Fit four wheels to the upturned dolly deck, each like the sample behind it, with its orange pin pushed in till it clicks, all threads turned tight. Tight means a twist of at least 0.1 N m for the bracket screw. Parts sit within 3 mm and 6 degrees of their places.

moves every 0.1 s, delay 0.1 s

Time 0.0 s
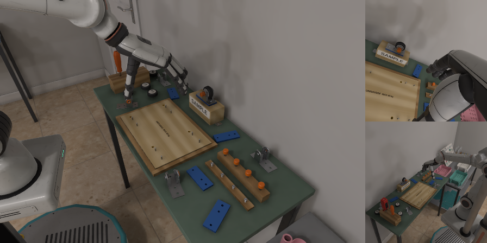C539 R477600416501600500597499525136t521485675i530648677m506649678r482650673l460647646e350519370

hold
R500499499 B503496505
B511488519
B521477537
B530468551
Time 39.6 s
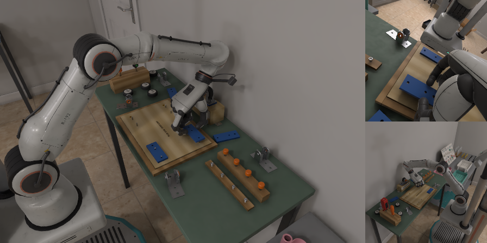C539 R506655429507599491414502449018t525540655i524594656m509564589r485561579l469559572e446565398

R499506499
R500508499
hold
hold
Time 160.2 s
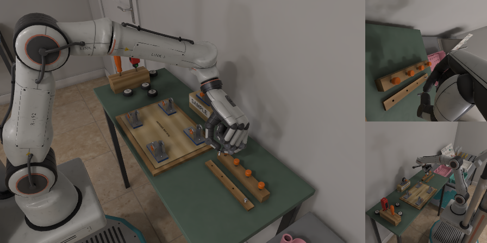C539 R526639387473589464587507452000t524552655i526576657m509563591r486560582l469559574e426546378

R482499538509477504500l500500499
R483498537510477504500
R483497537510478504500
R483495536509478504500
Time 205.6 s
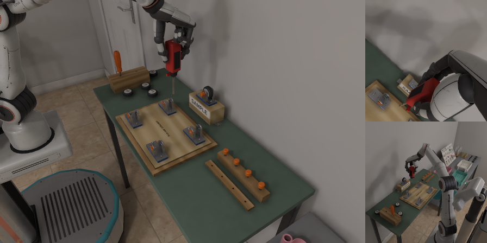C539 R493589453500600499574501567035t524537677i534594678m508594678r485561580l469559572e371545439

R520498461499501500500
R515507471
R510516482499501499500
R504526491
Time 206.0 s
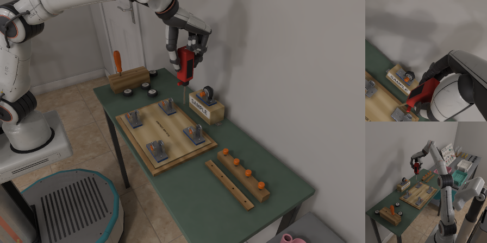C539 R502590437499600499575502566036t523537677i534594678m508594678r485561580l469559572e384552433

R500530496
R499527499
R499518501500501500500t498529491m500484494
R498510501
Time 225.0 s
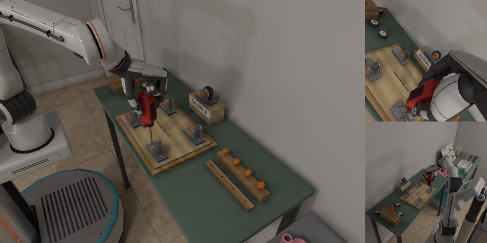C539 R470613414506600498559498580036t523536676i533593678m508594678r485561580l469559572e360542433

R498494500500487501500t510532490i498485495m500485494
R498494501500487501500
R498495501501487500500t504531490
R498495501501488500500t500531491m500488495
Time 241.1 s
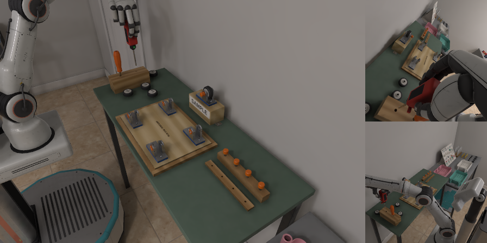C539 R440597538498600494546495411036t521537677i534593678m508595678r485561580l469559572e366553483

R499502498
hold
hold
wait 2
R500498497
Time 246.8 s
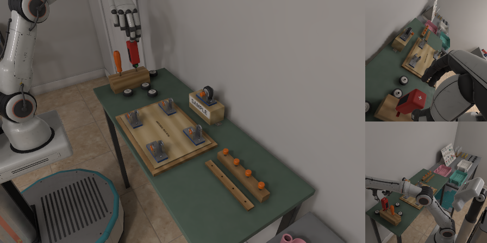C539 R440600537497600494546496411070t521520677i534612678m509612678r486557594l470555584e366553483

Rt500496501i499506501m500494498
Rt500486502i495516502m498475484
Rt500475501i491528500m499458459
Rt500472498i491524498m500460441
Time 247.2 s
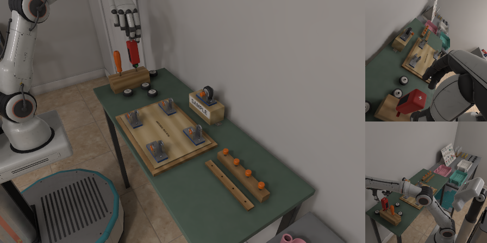C539 R440600537497600494546496411077t521510678i530625680m507593666r486557594l470555584e367553483

Rt500479497i493517496m502481452
Rm501494473
Rm501499490
hold
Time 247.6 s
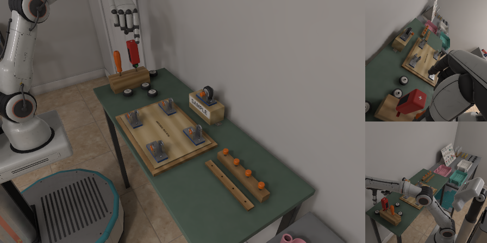C539 R440600537497600494546496411099t521485675i522648677m508563608r486557594l470555584e367553483

Rt500507502i500498501
R502502501500499501500t500513502i499492502
R504505504499497502500t500515501i499489501
R507507508498495504500t500511500i500489501
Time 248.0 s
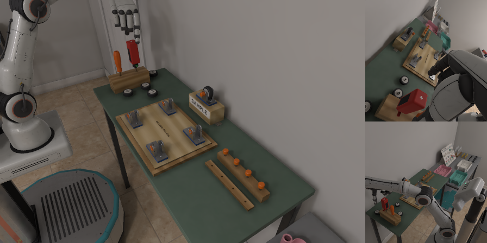C539 R441601538496600493547496412086t521495677i521642678m509562606r486557594l470555584e367554484

R510508512498493505500t500508499i500489499
R512512515497491506500t500511500i500489500
R513514517497488507500t500512500i500489500
R512515516496487508500t500512500i500488500
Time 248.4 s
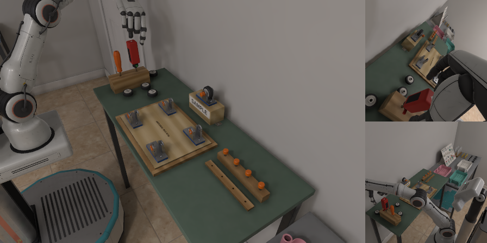C539 R445606544489599487557496418064t521508677i521626678m509562606r486557594l470555584e372560491

R512516515495487508500t500510500i500488500
R511517513495487507500t500509500i500489500
R509518512495486507500t500502500i500497500m500500499
R507519511494486506500t500511499i501488499m500500496r500500497l501501498
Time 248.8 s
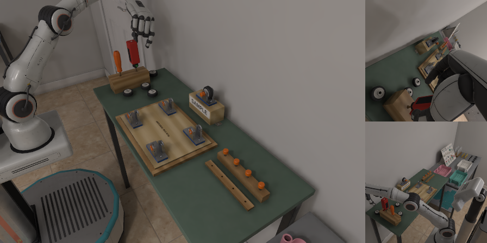C539 R449613550480595475573497432044t521521677i521611678m509562606r486557594l470555584e378571499

R506520511493486506500t500501500i500498500m499500500r501500500l501500501
R505520510493486506500t500506499i500493499m499500500r500500499l501500500
R505520508493487505500t500498500i500504500m500500502r500500502l500500502
R504521508493487505500l500500501
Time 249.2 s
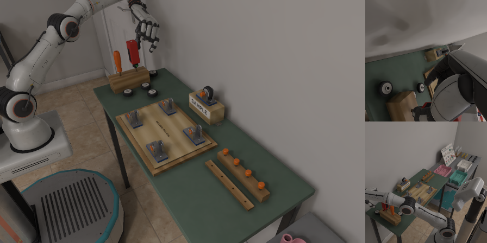C539 R452623554478589460586498449036t521527676i522605677m508562605r486557593l470555584e380580506

R503522507492486505500r500500501
R502523506492486504500
R501524506492486503500
R501525505492487503500
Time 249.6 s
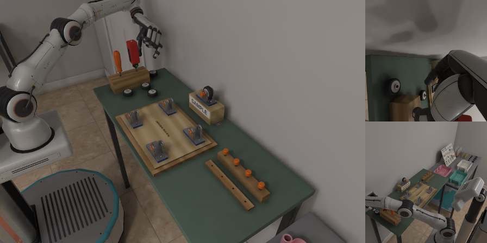C539 R453633556482581444595499468039t521525676i522609678m509562606r486557594l470555585e380585510

R501525504493488502500
R500523503494490502500
R500519502495492501500
R500515500497494500500
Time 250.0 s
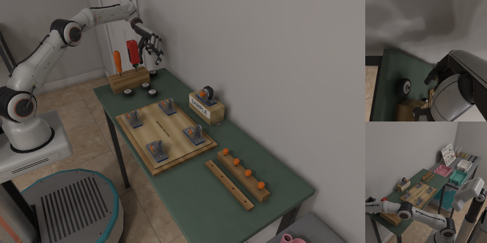C539 R454643558489572432599500484040t521525676i522609678m509562606r486557594l470555585e378587512

R499510500499496500500
R499504500500497500500
hold
hold
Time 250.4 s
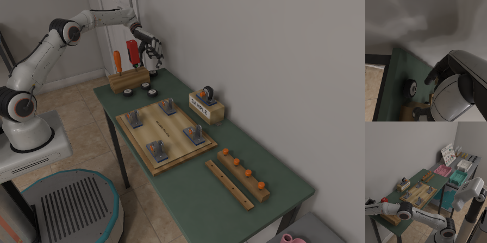C539 R454647558493570429600500490040t521525676i522609678m509562606r486557594l470555585e377586512

hold
R504507496
R509515494
R508520494
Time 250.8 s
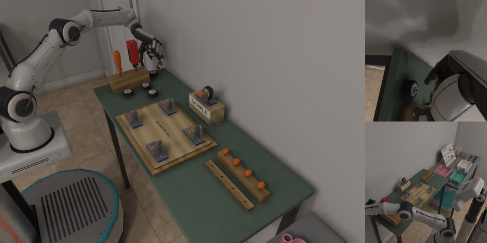C539 R456649558493571430600500490040t521525676i522609678m509562606r486557594l470555585e378586512

R504519496
R501515498500500499500
R500511499
R500505499
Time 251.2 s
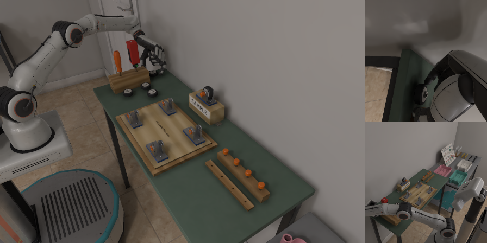C539 R457657557493570429599500490040t521525676i522609678m509562606r486557594l470555585e379589512

hold
hold
R499499499
Rt500503500i500498500
Rt500506500i500496500
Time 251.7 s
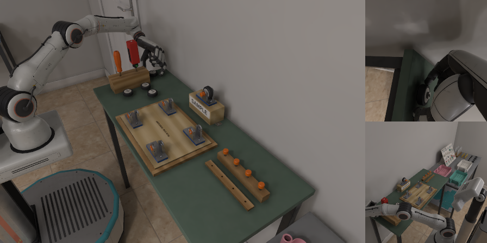C539 R457658557493571429600500490039t521525676i522609678m509562606r486557594l470555585e379589513

hold
Rt500505500i500496500
Rt500504500i500496500
Rt500504500
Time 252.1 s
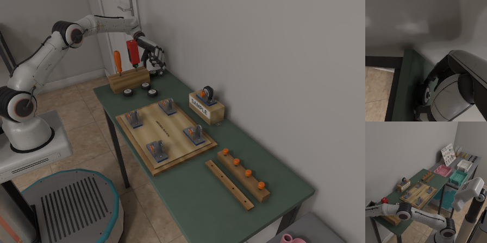C539 R457658557493571429600500490031t521531676i522604678m509562606r486557594l470555585e379589513

Rt500503500i499496500
Rt500503500
Ri500498500
Rt501512498i502489498m500500497r500500497l500501497
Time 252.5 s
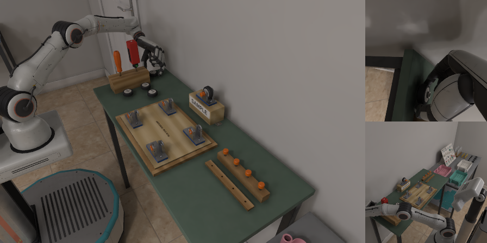C539 R457658557493571429600500490027t521534677i521602678m509562605r486557594l470555585e379589513

Rt502521495i503480495m500499495r500500496l501500496
Rt502523494i503477494r500500496l501501496
R500498499t502524494i502476495m500500495r500500496l501501496
R500495499m500500495r500500496
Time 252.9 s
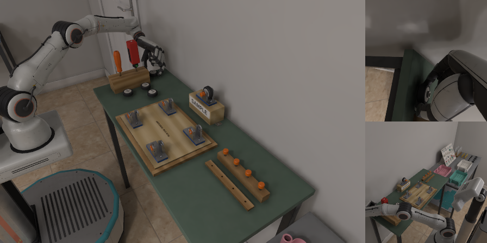C539 R457658557493571429600500490023t521536676i522600677m509561601r486557590l470556581e379589513

R500492499m500500496r500501496l501501497
R500487499i503477494m500500496r500501496l500501497
R499484498m500500496r500501496l500501497
R499483498m500500496r499501496l500501497
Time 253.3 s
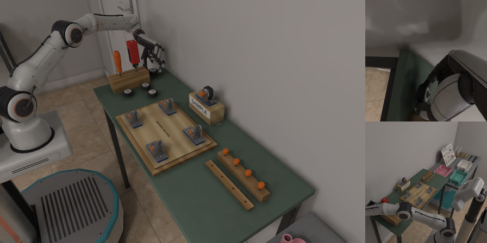C539 R458654557493571430600500490024t521535676i521600678m509562595r486558585l470558576e379588512

R500486499m500501496r499501497l500501497
R500491499
Rm500502498r500502498l500501498
hold
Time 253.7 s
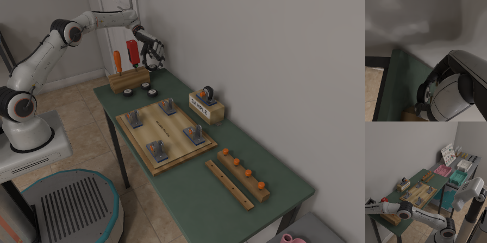C539 R457650557493571430600500490025t521535676i521600678m509563589r486560580l469560572e379587512

hold
R503492497506501499500
R506485494513502498500
R510477489518503497500
R511476486521504496500
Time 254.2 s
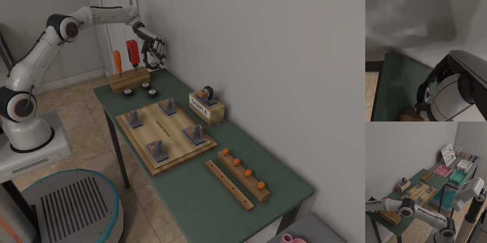C539 R459646556493579439599500488025t521535676i521600678m509564589r486560580l469560572e378581508

R515472480523505495500
R517469474524506494500
R518470467524508494500
R519472460522509494500
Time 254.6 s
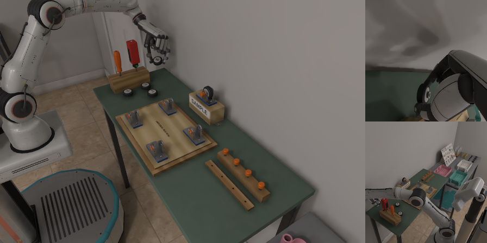C539 R467635548495595470598499480025t521535676i521600678m509564589r486560580l469560572e375562491

R519475455518510495500
R518479452514512495500
R518482449510513496500
R517485449505513498500
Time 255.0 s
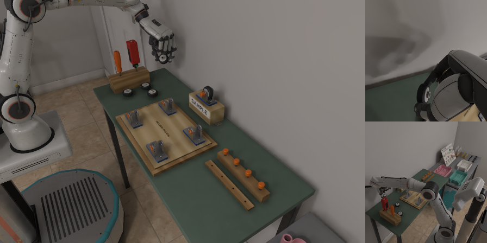C539 R476626530499600496593500463025t521535676i521600678m509564589r486560580l469560572e370550472

R516488449502513499500
R516490447500513499500
R513491448499513498500
R512492447499514497500
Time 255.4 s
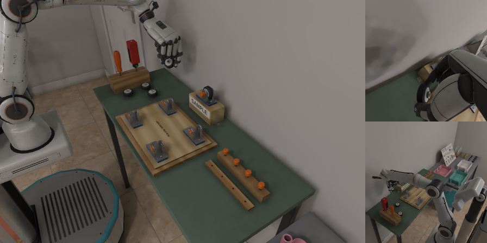C539 R484621508500600501584501446025t521535676i521600678m509564589r486560580l469560572e369547463

R511494446501513495500
R510495446503512492500
R507496447505511488500
R505497448506511484500
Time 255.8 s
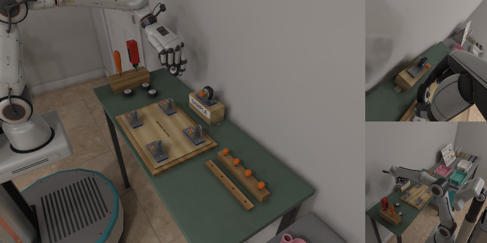C539 R491619485510599506572497430025t521535676i521600678m509564589r486560580l469560572e366544457

R503498450506510481500
R502498454507508479500
R501499460507506479500
R500500465506505481500
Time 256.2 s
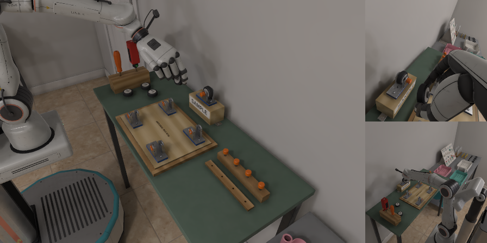C539 R495618465538591515560488421025t521535676i521600678m509564589r486560580l469560572e353540448

R500499464504503485500
R501498459502502490500t501524494r499501499
R502497452501501495500
R502498447500501498500
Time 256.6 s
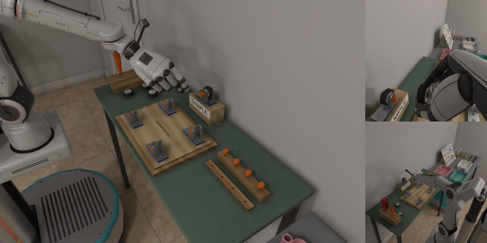C539 R497617445555581520554483417025t520535676i521600678m509564589r485561579l469560572e344539444

R499501445
R497506449
R495516459
R494526471
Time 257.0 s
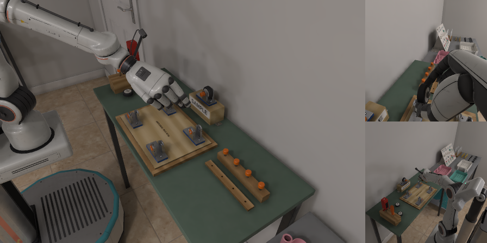C539 R497619425556580520554483417025t520535676i521600678m509564589r485561579l469560572e343539443

R495530483
R498528493
R499523499
R499517500
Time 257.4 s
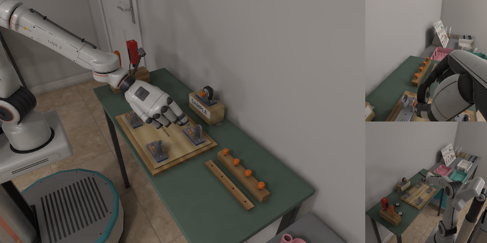C539 R496631419556581520554483417025t520535676i521600678m509564589r485561579l469560572e348540442

R499510500
R500502500
hold
hold
hold
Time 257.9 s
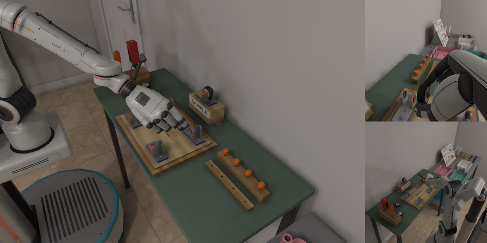C539 R496635419556581519553483417025t520535676i521600678m509564589r485561579l469560572e351540442

hold
R500500501
R500500502
R499499501
hold
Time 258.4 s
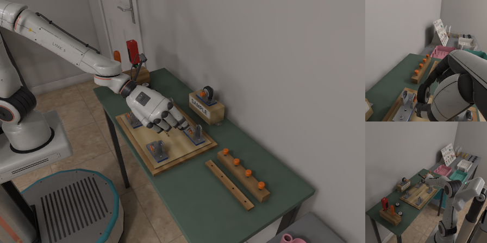C539 R496635419556581519553483417025t520535676i521600678m509564589r485561579l469560572e351540442

hold
R505500502
R511500504
R516501506
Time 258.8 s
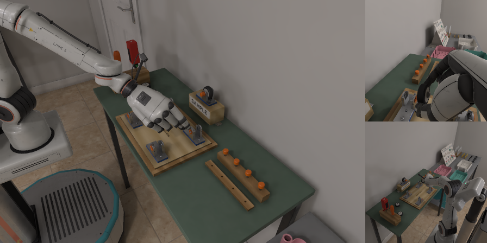C539 R497635420556581519553483417025t520535676i521600678m509564589r485561579l469560572e351540442

R519501506500501499500
R519501506
R516502506
R511503504
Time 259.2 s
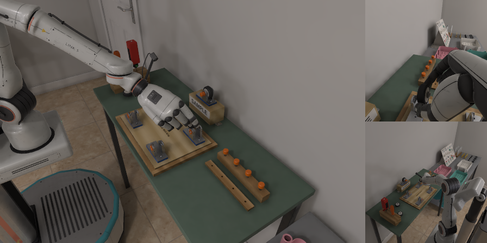C539 R505636422556580519553483417025t520535676i521600678m509564589r485561579l469560572e359541442

R507504503
R503504501
R500504500t503524494
R499503500
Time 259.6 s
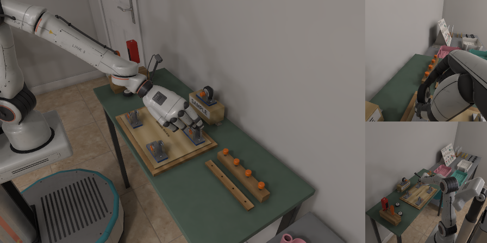C539 R508639423556580519553482417025t520535676i521600678m509564589r485561579l469560572e363542442

R500502500
R501501501
R502500501
R501500501501501498500
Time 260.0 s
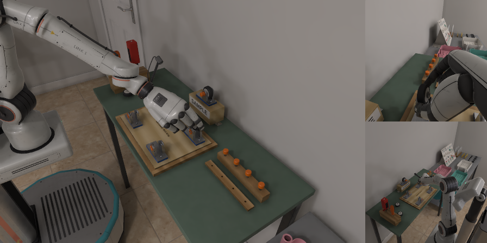C539 R509640424557580519552482417025t520535676i521600678m509564589r485561579l469560572e364543442

R500500500502501496500
R498501500503500494500
R497501500503500494500
R498501500503500497500
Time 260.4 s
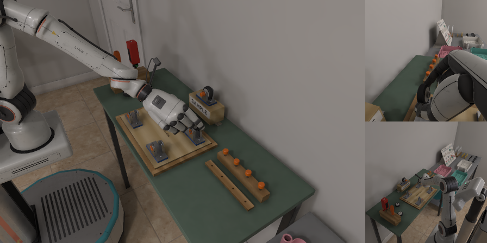C539 R509640424562576521551482416025t520535676i521600678m509564589r485561579l469560572e365543441

R499499500
hold
hold
R500496501500501500500
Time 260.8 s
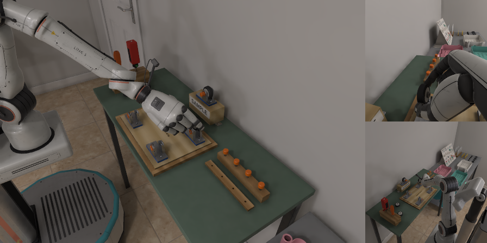C539 R509640424563575522550483415025t520535676i521600678m509564589r485561579l469560572e364543441

R500493500501501500500
R499493499502500501500
R499494498504500503500
R499495499504501504500
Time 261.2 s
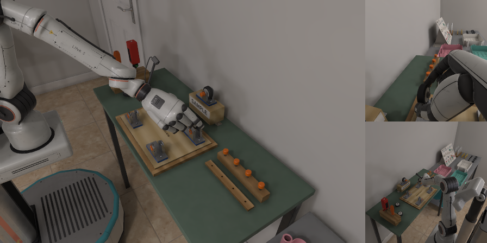C539 R509638424562575524550486415025t520535676i521600678m509564589r485561579l469560572e363542441

R500495500504501503500
R499497500504501503500
R499497499504500503500
R499497499504500503500
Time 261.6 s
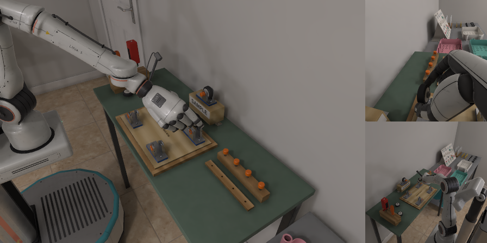C539 R509637424558576528549494413025t520535676i521600678m509564589r485561579l469560572e362542441

R500498499504501503500
R500498499504501503500
R499500499504500503500
R499499499505500504500
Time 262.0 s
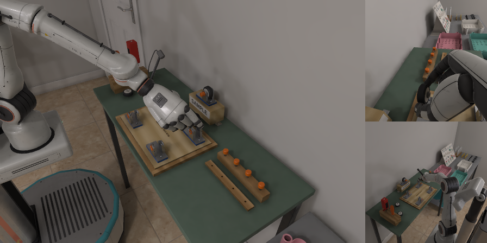C539 R509636423555577532548501413025t520535676i521600678m509564589r485561579l469560572e363542441

R499499500505501504500
R499499499506501504500
R500499499507501505500
R500499499508501506500
